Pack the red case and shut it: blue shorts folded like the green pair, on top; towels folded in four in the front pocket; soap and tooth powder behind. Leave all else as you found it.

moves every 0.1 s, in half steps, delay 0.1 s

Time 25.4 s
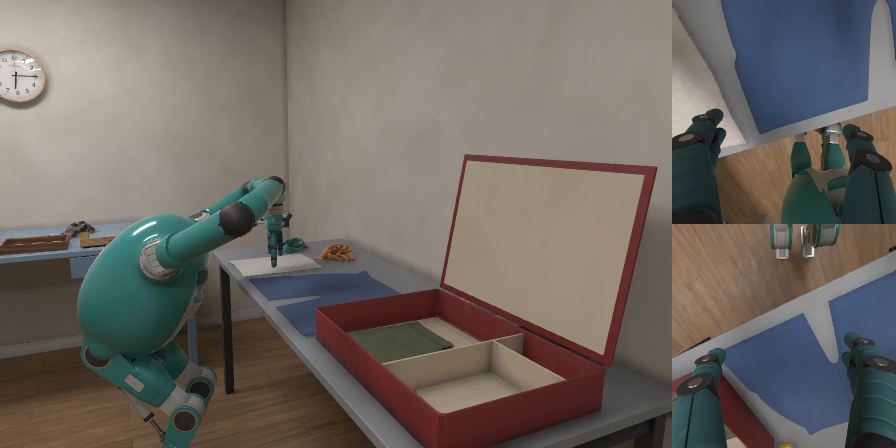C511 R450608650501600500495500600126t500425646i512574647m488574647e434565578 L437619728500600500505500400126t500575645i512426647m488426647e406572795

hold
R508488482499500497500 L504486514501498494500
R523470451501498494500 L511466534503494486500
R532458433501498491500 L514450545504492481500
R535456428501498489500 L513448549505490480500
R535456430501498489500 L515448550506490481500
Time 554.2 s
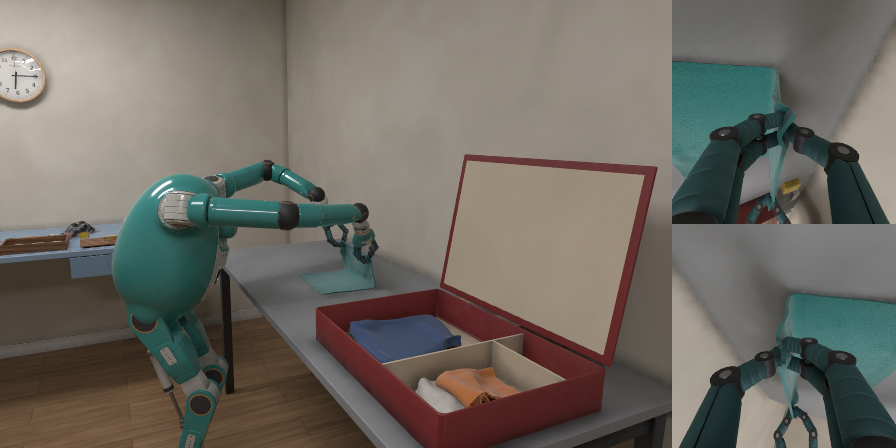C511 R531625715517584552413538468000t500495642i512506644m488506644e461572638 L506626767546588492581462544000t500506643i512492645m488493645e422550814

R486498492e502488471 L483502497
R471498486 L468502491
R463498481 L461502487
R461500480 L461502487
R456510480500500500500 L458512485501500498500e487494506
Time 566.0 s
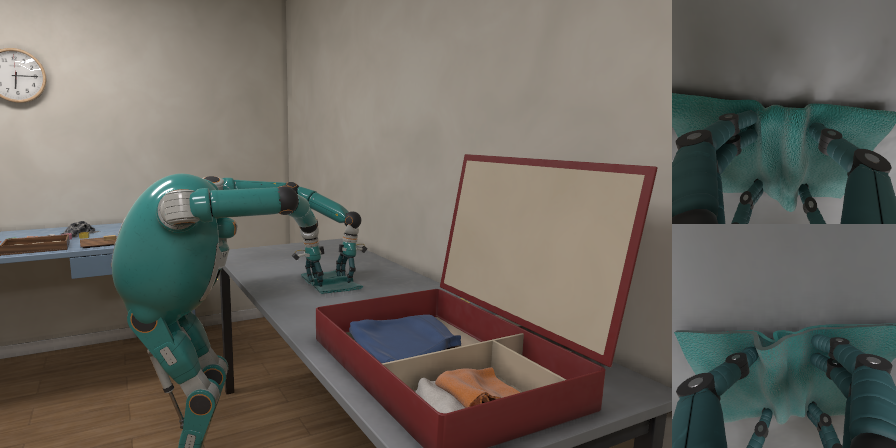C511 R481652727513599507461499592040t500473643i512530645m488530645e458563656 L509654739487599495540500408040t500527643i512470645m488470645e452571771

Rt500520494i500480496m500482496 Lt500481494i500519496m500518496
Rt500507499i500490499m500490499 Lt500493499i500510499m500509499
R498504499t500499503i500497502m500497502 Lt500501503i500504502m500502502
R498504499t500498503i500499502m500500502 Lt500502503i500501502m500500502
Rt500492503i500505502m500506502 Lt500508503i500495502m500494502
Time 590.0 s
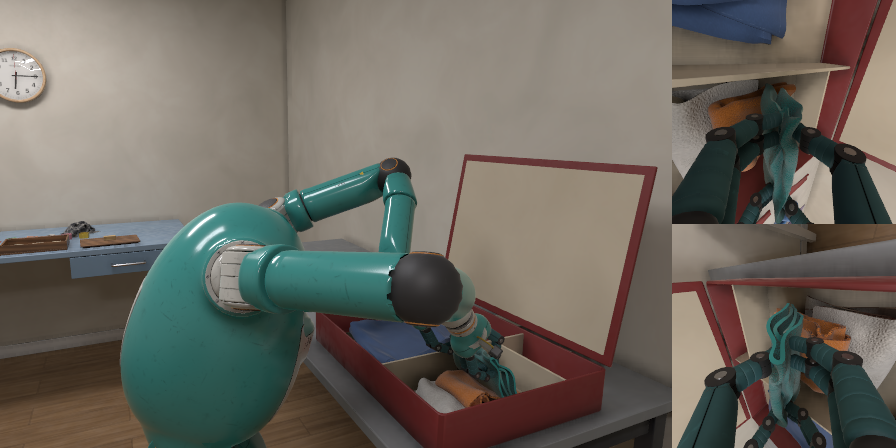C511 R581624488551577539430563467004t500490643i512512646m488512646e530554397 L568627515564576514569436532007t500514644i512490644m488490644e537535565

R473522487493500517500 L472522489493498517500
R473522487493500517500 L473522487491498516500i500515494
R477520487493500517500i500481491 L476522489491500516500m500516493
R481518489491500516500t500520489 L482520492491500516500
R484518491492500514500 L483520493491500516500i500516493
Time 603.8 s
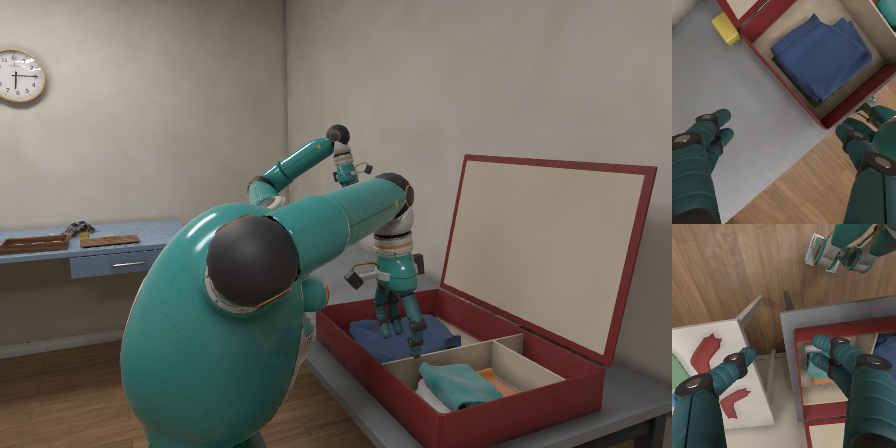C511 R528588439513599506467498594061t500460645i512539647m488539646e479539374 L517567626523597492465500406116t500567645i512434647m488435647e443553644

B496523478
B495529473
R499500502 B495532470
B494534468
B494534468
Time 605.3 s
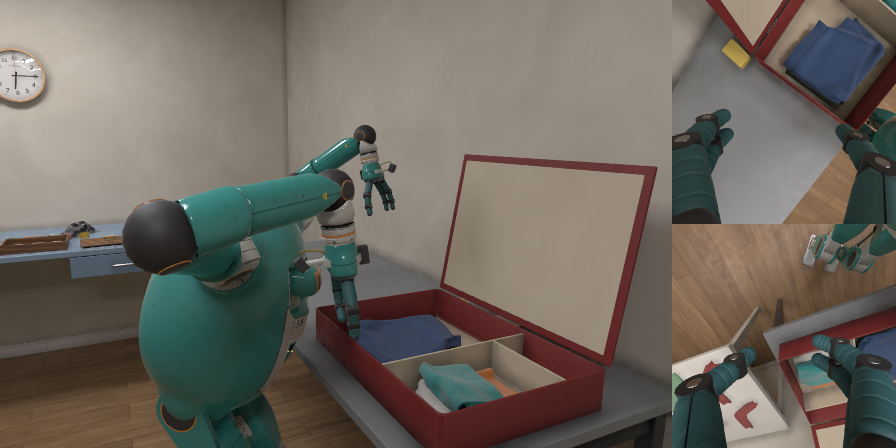C511 R508588456514599503487499599061t500460645i512539647m488539646e447539402 L536568641521597487447500415116t500567645i512434647m488435647e467553674

hold
R501510498e505510499 L503510499e490494497
R503526499501500503500e509528496 L504526498501500503500e483492490
R501542498e512548495 L503540499e480502486
R500548500e509556496 L503548499e474508481
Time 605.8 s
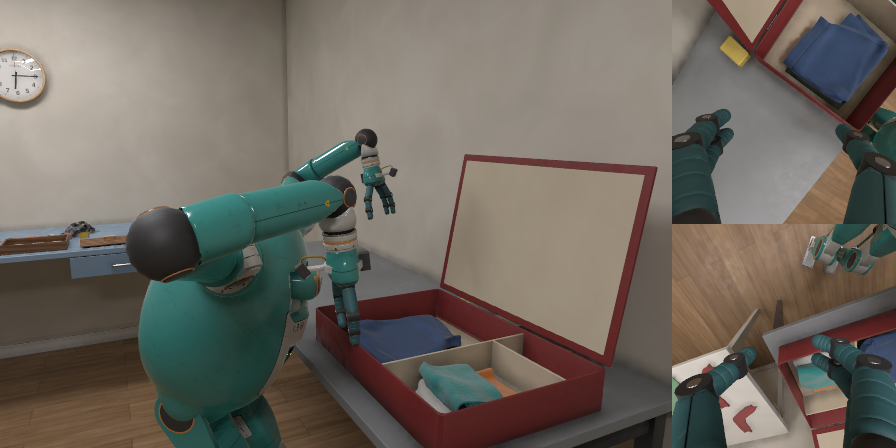C511 R509593456512599503487498599061t500460645i512539647m488539646e449544401 L537573641519597488447500415116t500567645i512434647m488435647e464552672

R500548500500500500500e506554497 L500548500e474512481
R500542500e504546498 L497540501e480518482
R500536500e500540500 L500536500e486522485
R500536500e497538501 L500536500e487522486
R499536502e497538501 L497536501e487524486
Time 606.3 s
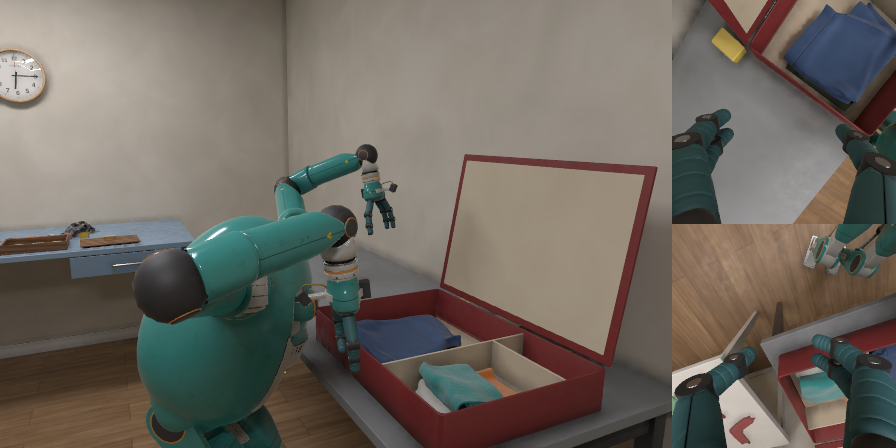C511 R509605456512599504487498599061t500460645i512539647m488539646e450557401 L537585641519597488446500416116t500567645i512434647m488435647e459557668

R500534500499500497500e496536502 L497534501e487524486
R500532500e494532503 L500534500e490524485
R500534500e489526507 L500536500e489526487
R500538500e484518512 L497538501499500497500e492536491
R499534502e482514515 L497532501e498548499
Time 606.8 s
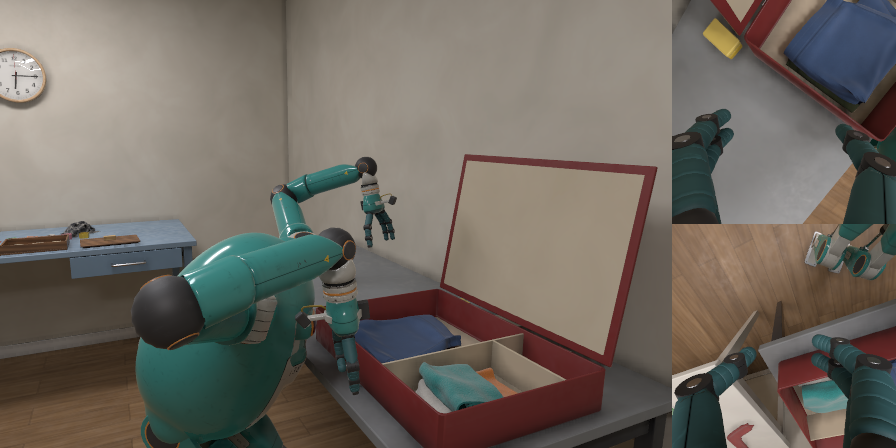C511 R509615456513599503487498599061t500460645i512539647m488539646e447565403 L537595641520597487446500416116t500567645i512434647m488435647e456564664

R499522502e483512513 L498522499e507546504
R500508500499500497500e487502511 L500508500e505526503
hold
hold
hold
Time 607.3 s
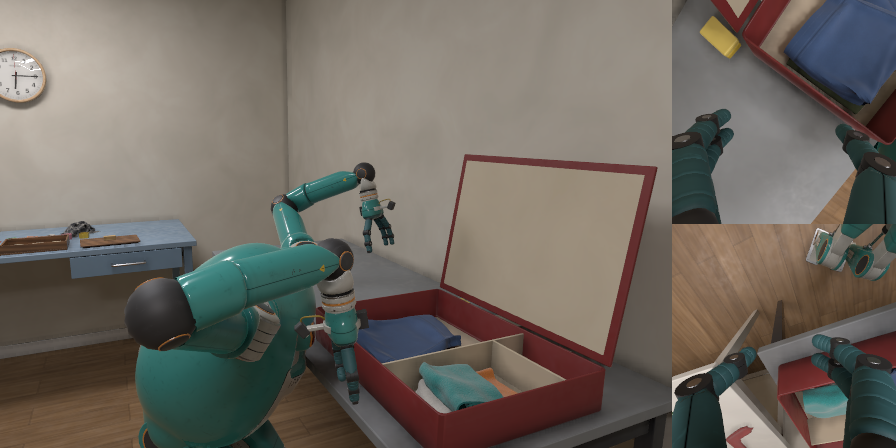C511 R509618456514599503487499599061t500460645i512539647m488539646e445566405 L536597641521597487447500416116t500567645i512434647m488435647e457570665

hold
R500500500 L508506509497486501500e509508505
L518510517495472501500e515516511
L523510520492468502500
L523510520492468502500
L523508520495468501500
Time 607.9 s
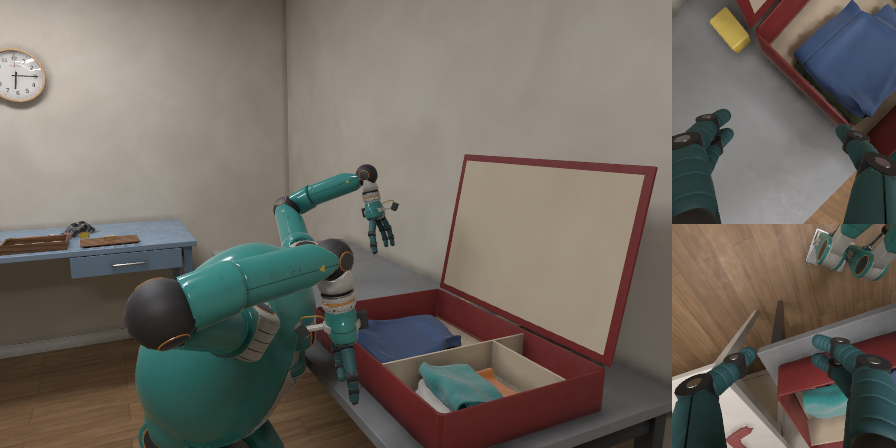C511 R509617456514599503487499599061t500460645i512539647m488539646e445566405 L540599645522597487463495407116t500567645i512434647m488435647e459571666

L523508520495468501500
L523510520493468500500
L521510519493466500500
L521508519493466500500
L521510519494468503500
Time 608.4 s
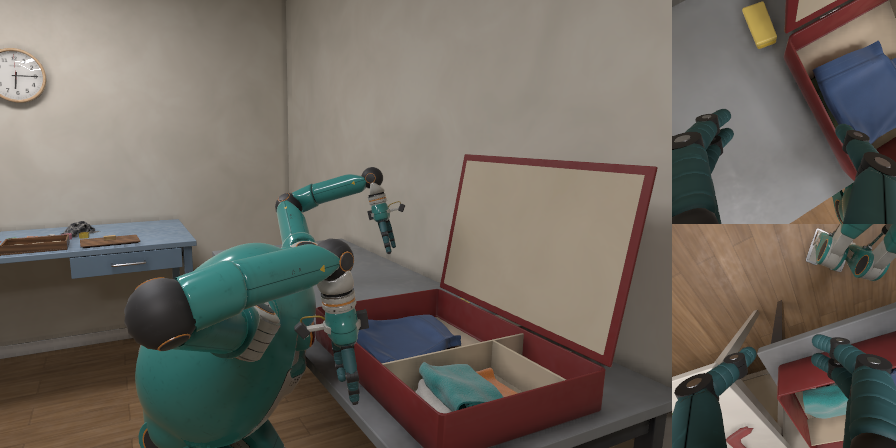C511 R509618456514599503487499599061t500460645i512539647m488539646e445566405 L546601650525596488494489401116t500567645i512434647m488435647e461569665

L523510520494468503500
L524510518493468500500
L523508520493468500500e512500502
L521508519495468501500
L521508519495468501500
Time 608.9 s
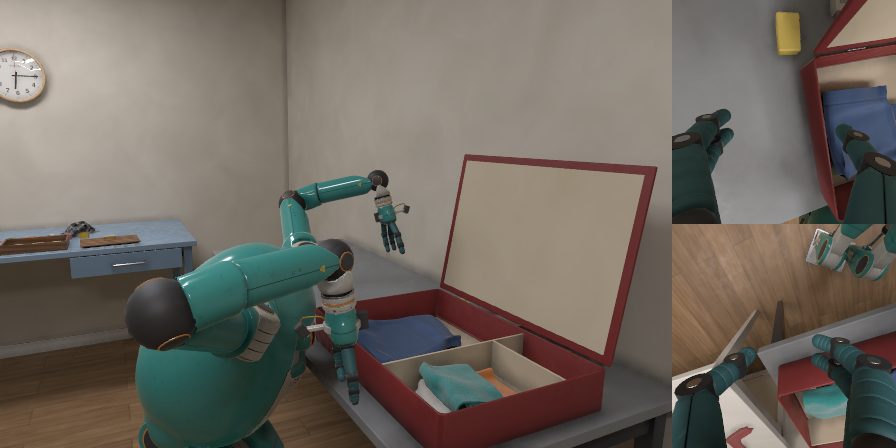C511 R508618456514599503487499599061t500460645i512539647m488539646e445566405 L553604655526596489524483404116t500567645i512434647m488435647e465567666

L523508520492468502500
L525510517489468503500
L527510513488470505500
L527510513485470505500
L527510513485470505500
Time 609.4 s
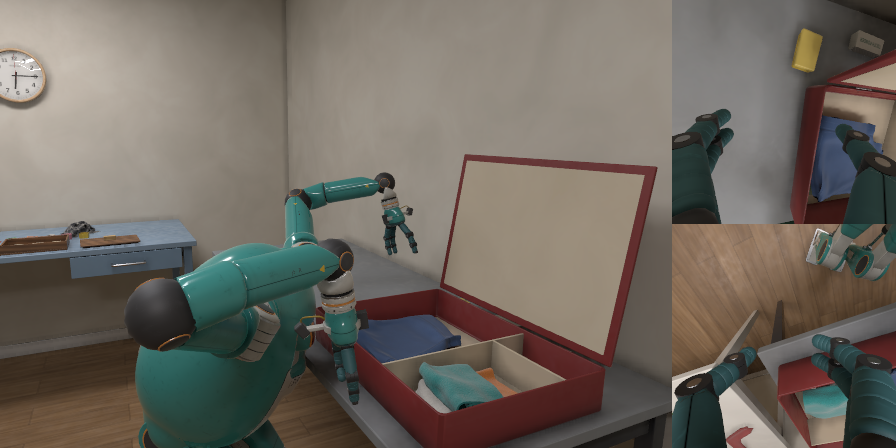C511 R509618456514599503487499599061t500460645i512539647m488539646e445566405 L559606660526596488551476417116t500567645i512434647m488435647e471566666

L526510515485470505500
L527510513485470505500
L527510513485470505500
L527510513488470505500
L526508515488470505500
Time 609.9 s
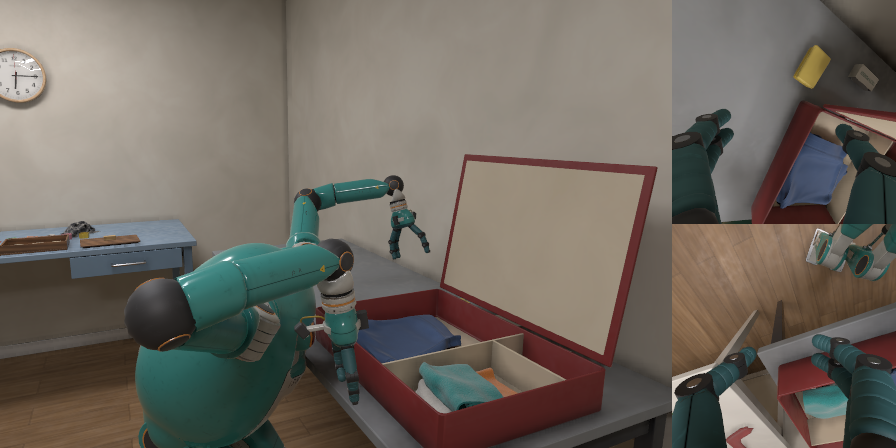C511 R509618456514599503487499599061t500460645i512539647m488539646e445566405 L567609663525595482573469439116t500567645i512434647m488435647e479566666

L527508513485470505500
L527510513485470505500
L527512513485468505500
L527510513485468505500
L527510513485470505500
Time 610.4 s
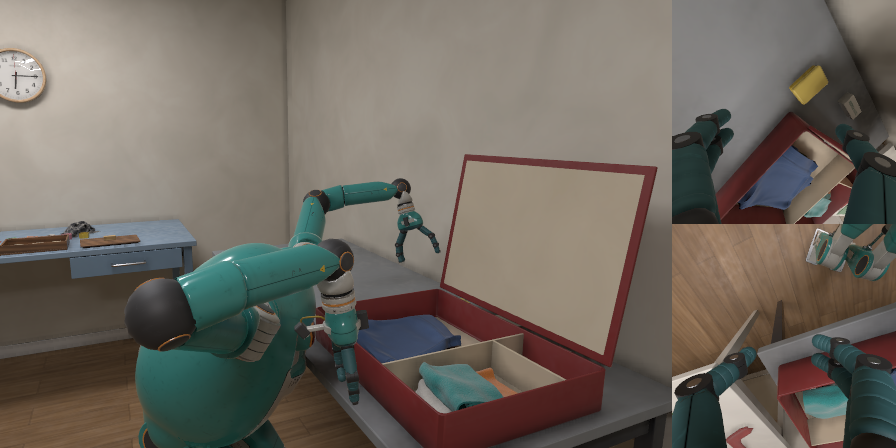C511 R509618456514599503487499599061t500460645i512539647m488539646e445566405 L574612667526594477589467468116t500567645i512434647m488435647e486567667

L531514511485472510500
L533520510482470515500
L534524508481470517500
L534524508483470518500
L536522509483472518500
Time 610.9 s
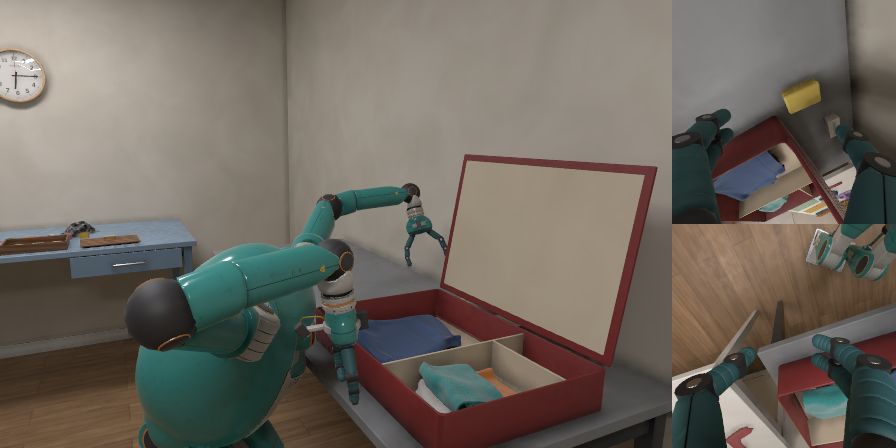C511 R509618456514599503487499599061t500460645i512539647m488539646e445566405 L582617669522592469597476499116t500567645i512434647m488435647e499573667

L536524509483472518500
L535524506482470515500
L533522507484472516500
L520514505490482510500
hold
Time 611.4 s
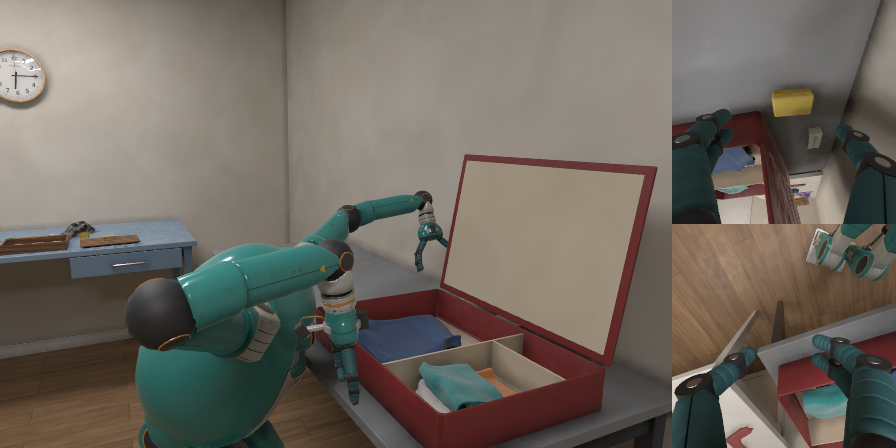C511 R508618456514599503487499599061t500460645i512539647m488539646e445566405 L591623671517590460596494527116t500567645i512434647m488435647e514582664

hold
hold
L510514490505500503500
L520530477508498507500
L524536470508498507500
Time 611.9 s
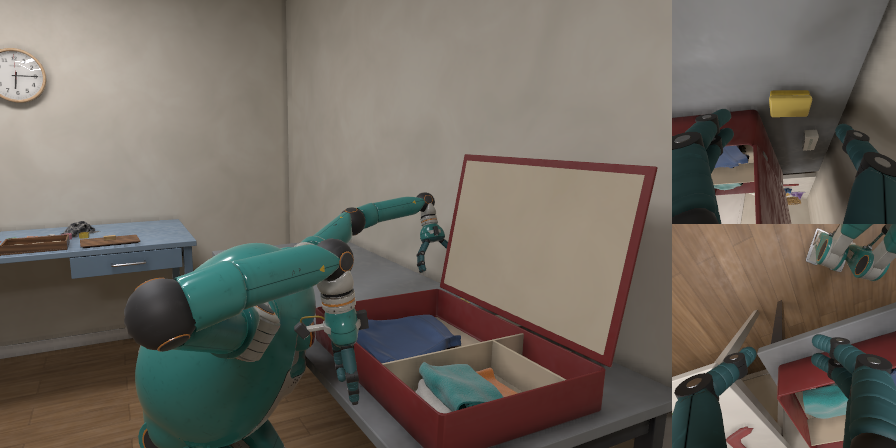C511 R508618456514599503487499599061t500460645i512539647m488539646e445566405 L593625670516591462596495528116t500567645i512434647m488435647e516583663

L522536473508498507500
L520536472508498507500
L521536471509498508500
L520536472509498508500
L521532475509498505500
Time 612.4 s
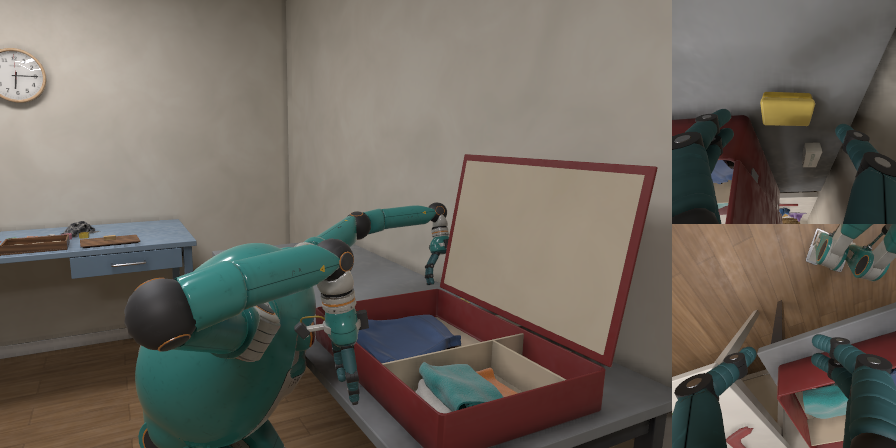C511 R509618456514599503487499599061t500460645i512539647m488539646e445566405 L598635662511595469595499530116t500567645i512434647m488435647e521586661

L513520485505498503500
hold
hold
hold
L504520493t500498500i500502500m500501500
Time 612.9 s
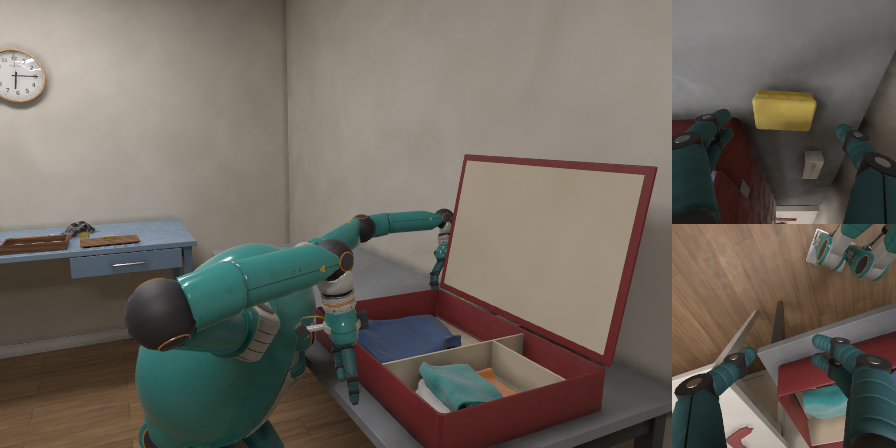C511 R509618456514599503487499599061t500460645i512539647m488539646e445566405 L601638659509596472595500531116t500567645i512434647m488435647e522587660

L508538486502500501500t500497500i500503500m500502500
L508546482t500494501m500504501
L507544483502500501500t500498500i500502500m500502500
L505536487502500501500t500498501m500503501
L504526493t500493501i500506501m500507501
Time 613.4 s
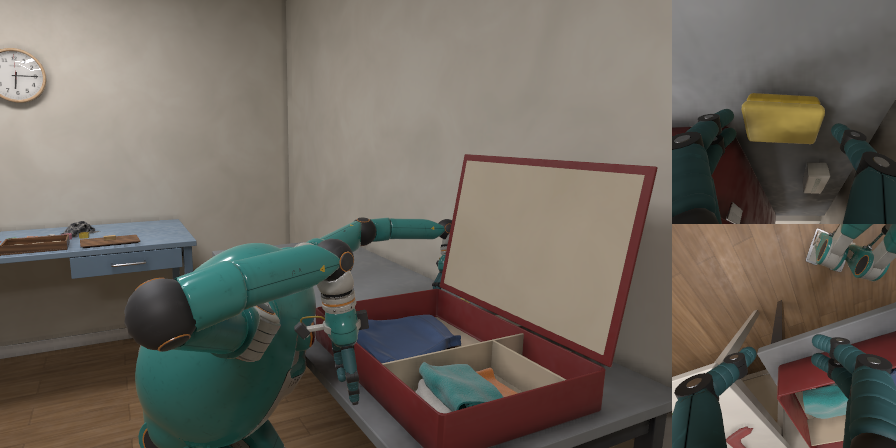C511 R509618456514599503487499599061t500460645i512539647m488539646e445566405 L602649655508596474595500530108t500563646i512438647m488438647e523590660

L503522495t500499500i500501500m500501500
L503522495t500493501i500506501m500505501e504500498
L502514497t500500499i500501500m500500499
Lt500503499i500498499m500498499
Lm500496499
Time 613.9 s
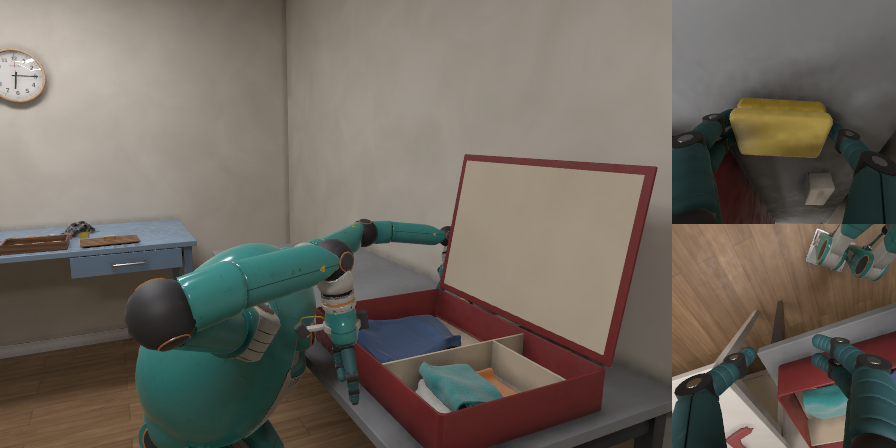C511 R509618456514599503487499599061t500460645i512539647m488539646e445566405 L603653654508596474595500530100t500559646i512441647m488442647e524591660

Lt500500499i500499500m500500499
Lt500492501i500505501m500506501
Lt500496500i500501500m500501500
Lt500491501i500506501m500505501
Lt500488501i500509501m500508501
Lt500484500i500512501m500512501
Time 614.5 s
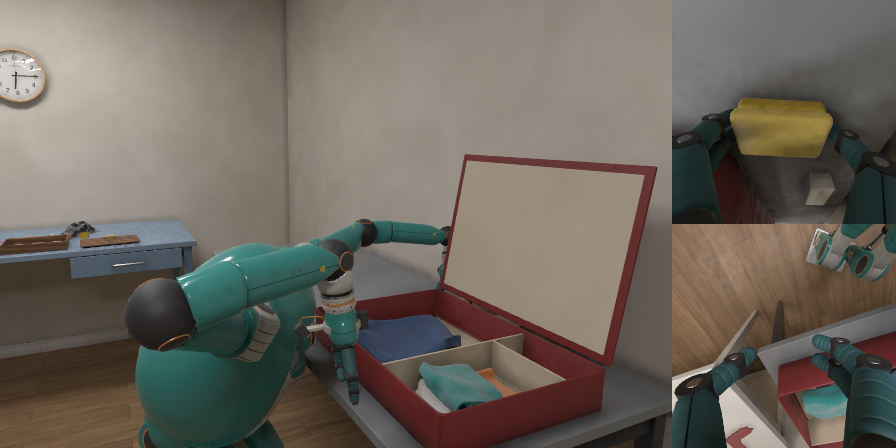C511 R509618456514599503487499599061t500460645i512539647m488539646e445566405 L603653654508596474595500530092t500553646i512444648m488444647e524591660

Lt500487499i500510500m500512500
Lt500486499i500511500m500513500
Lt500485499i500512500m500514500
Lt500484499i500513500m500515500
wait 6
L498486503
L496470507
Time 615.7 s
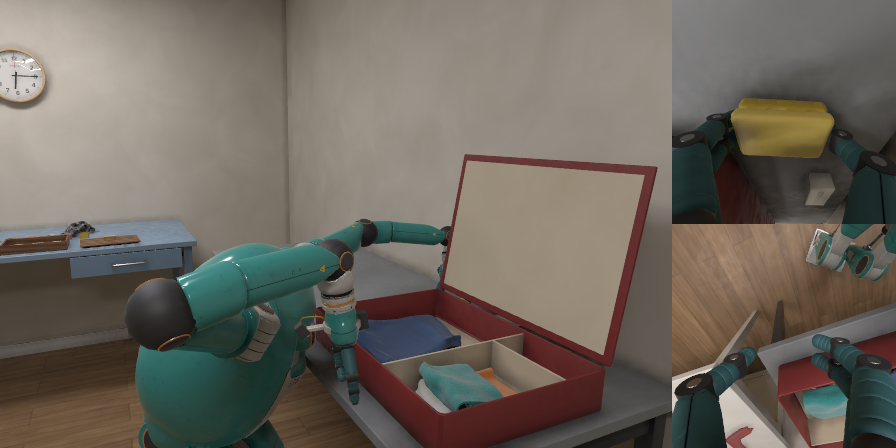C511 R509618456514599503487499599061t500460645i512539647m488539646e445566405 L603653654508596474595500530086t500550646i512447648m488447647e524591660

L495462509
L494460510
L483450518501498498500
L470436524501494498500
L463428529501494498500
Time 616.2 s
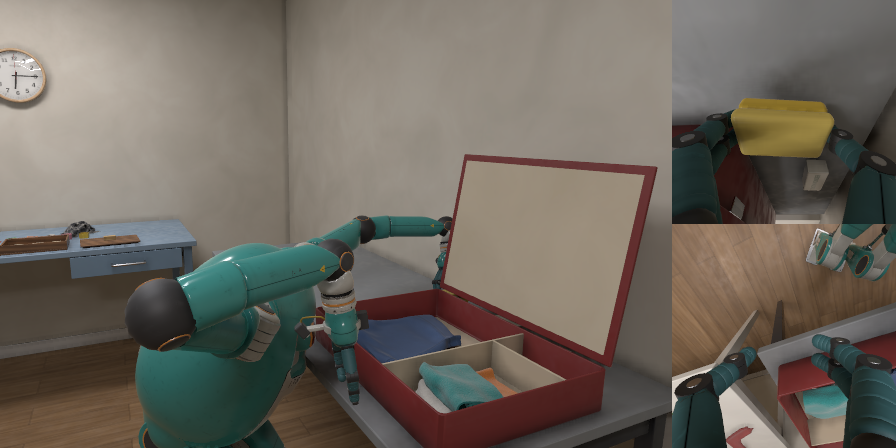C511 R509618456514599503487499599061t500460645i512539647m488539646e445566405 L600642658509596474595499532086t500550646i512447648m488447647e519585662

L460428526501494498500
L450440511501490498500
L439452497503486499500
L433456489503484499500
L432458486503484499500
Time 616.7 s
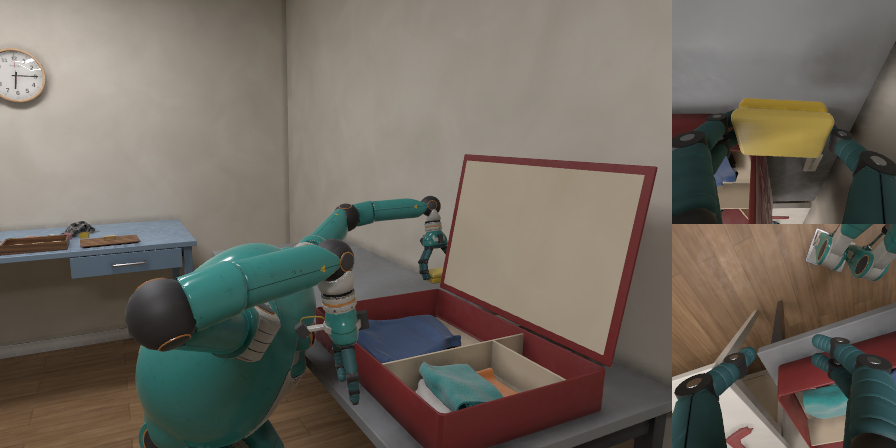C511 R509618456514599503487499599061t500460645i512539647m488539646e445566405 L587625662513597478591497541086t500550646i512448648m488447647e502575666

L432458486503484499500
L434460483503484499500
L445468464500482500500e436476498
L457478438500480500500e448484498
L463484428501478498500
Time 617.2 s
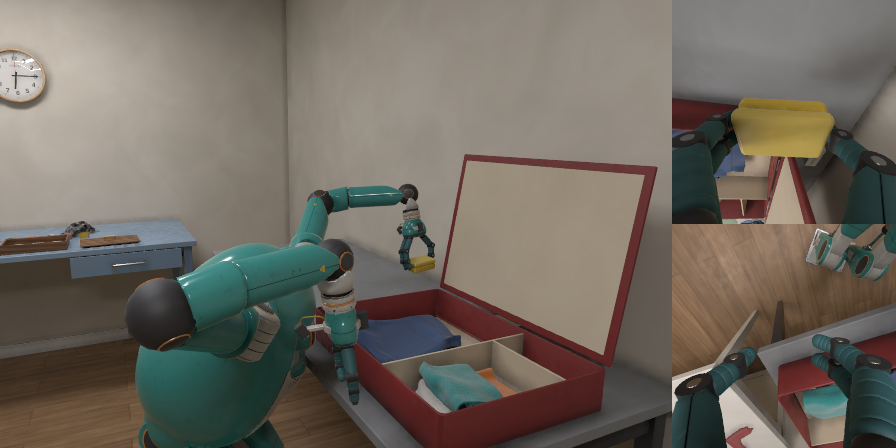C511 R508618456514599503487499599061t500460645i512539647m488539646e445566405 L570616655518597482583494555086t500550646i512448648m488447647e484566666

L464484426501476498500
L464484426500476500500
L467486426500478500500
L490490425500478500500e506496497
L515494421497476501500e542506503
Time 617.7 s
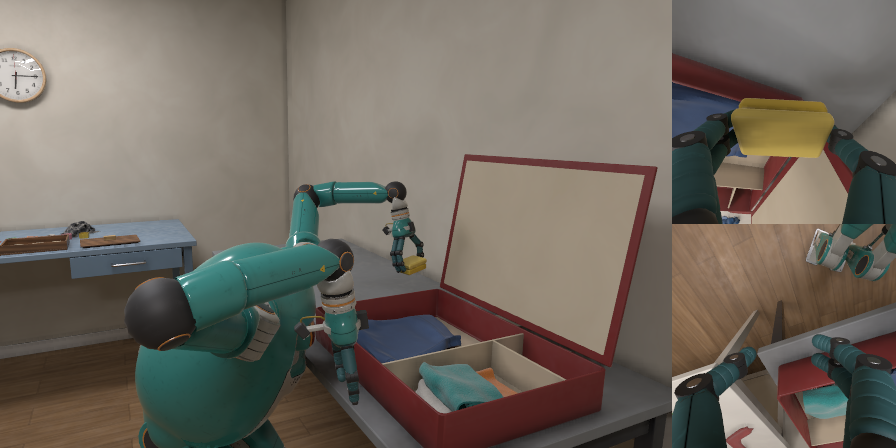C511 R508618456514599503487499599061t500460645i512539647m488539646e445566405 L561612635523597489569492572086t500550646i512448648m488447647e477561664

L528498419497476501500e566514505
L530498420498478499500
L530498420498478499500
L530498420497478501500
L530500420497476501500
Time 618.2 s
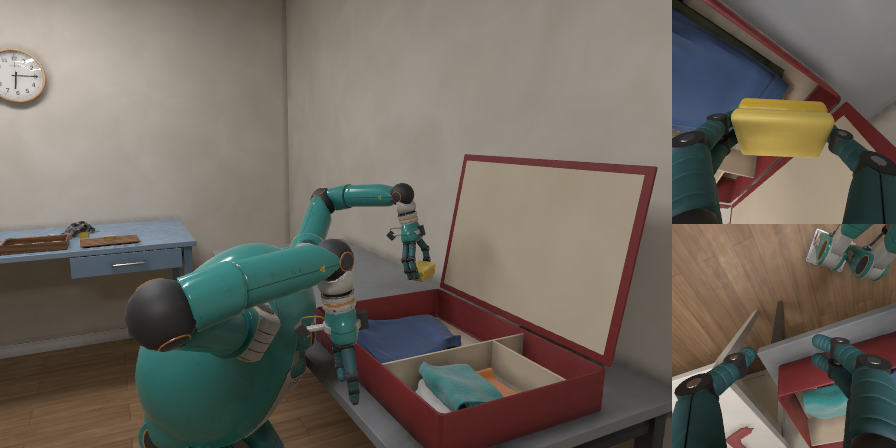C511 R508618456514599503487499599061t500460645i512539647m488539646e445566405 L568611613526596493552493585086t500550646i512448648m488447647e500570665

L530500420497476501500e639592478
L530498420498476499500
L528496419498476499500e615548439
L526498418498476499500e593518434
L530498420498478499500e572490435
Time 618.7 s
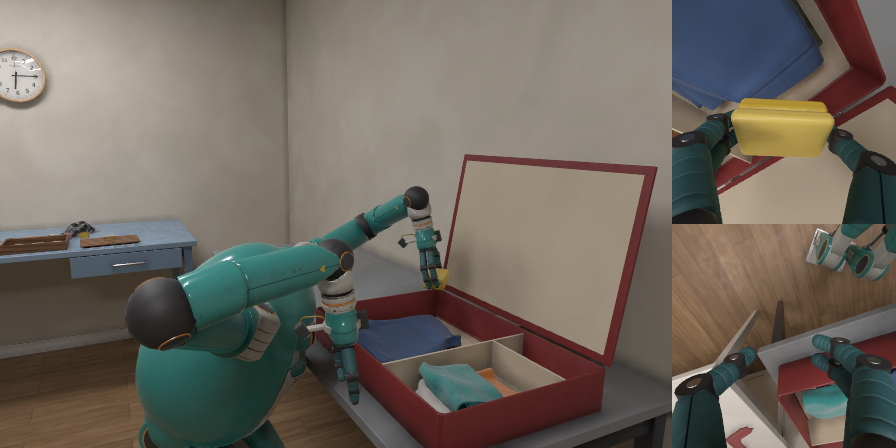C511 R509618456514599503487499599061t500460645i512539647m488539646e445566405 L575611591527596496532495595086t500550646i512448648m488447647e533586653

L537500424498480499500e559480437
L542502430498482499500e550480441
L543502433497482498500e542478443
L544502435497482498500e534472445
L544502435497482498500
